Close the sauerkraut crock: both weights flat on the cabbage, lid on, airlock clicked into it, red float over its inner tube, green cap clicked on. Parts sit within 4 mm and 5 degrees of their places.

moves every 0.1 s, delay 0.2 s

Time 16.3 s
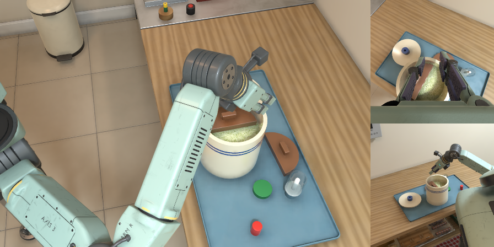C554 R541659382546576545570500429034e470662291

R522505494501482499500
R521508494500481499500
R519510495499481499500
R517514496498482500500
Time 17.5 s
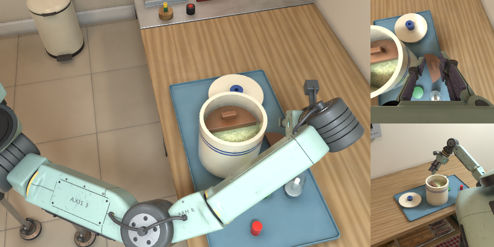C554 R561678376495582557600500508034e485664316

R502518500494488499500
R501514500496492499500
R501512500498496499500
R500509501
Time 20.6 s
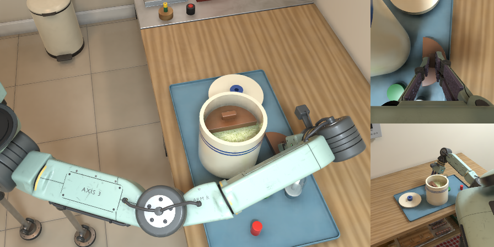C554 R563697377488587549597500524014e488669321

R497466499500518500500e492494483
R497466499501518500500
R496466500501518500500
R496467500500518500500
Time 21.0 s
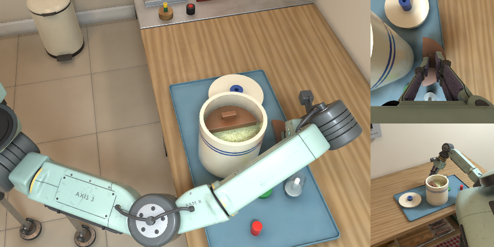C554 R562685377500587550600500501014e485666314

R496467499500518500500
R497466499501518500500
R497467499501518500500
R496466499500519500500
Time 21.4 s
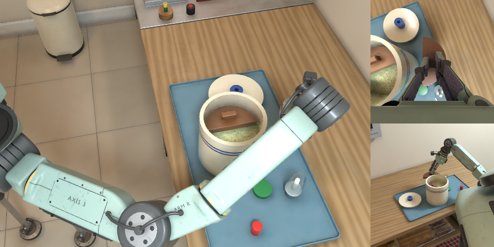C554 R560671377513587548597500474014e482659309

R494467499500518500500
R492469499500518500500
R485475498500518500500
R477480496501518500500
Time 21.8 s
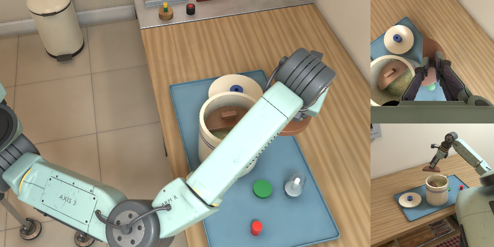C554 R558656376526587543586500449014e479650307

R471488496501518500500e486495481
R469495496500518501500
R469499496500518501500
R468500495500518501500
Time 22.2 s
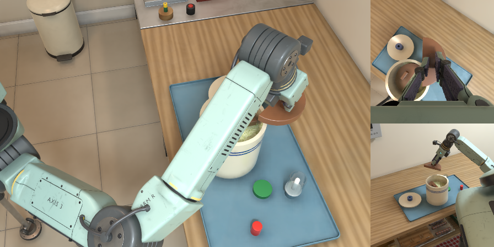C554 R548649375537586534568500427014e473647299

R467500495500518500500
R468500495500518500500
R472505496500517501500
R477510496500516501500
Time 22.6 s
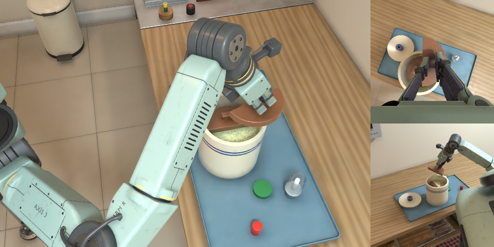C554 R532650373547586521542500409014e465643292

R485512497500513501500e496500496
R494510499500508501500e500502499
R499508500500504501500
R500504500500503500500
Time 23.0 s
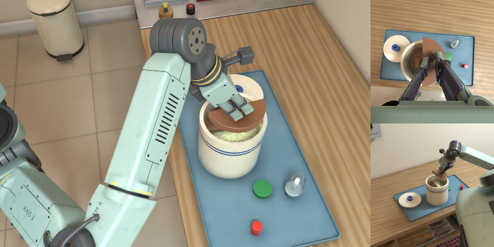C554 R526654372549586513525500403014e463642290

R500501500
hold
hold
hold
